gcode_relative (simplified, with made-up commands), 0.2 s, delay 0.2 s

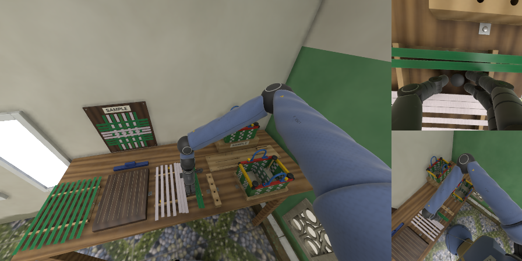R 547 57 23, 0 0 -100, -97 -25 0, 36, tips 0 -30 177, 15 29 178, -15 28 178. Base. Camera 142 0 831, 76 3 -65, 4 -100 0

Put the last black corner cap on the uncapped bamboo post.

G91 G1 X0.1 Y-0.8 Z0.0 A0.0 B0.0 C0.0 S25.0
M100 (thumb) 0.0 5.6 -0.1
M100 (index) 0.0 -4.7 -0.1
M100 (middle) 0.0 -5.6 -0.3
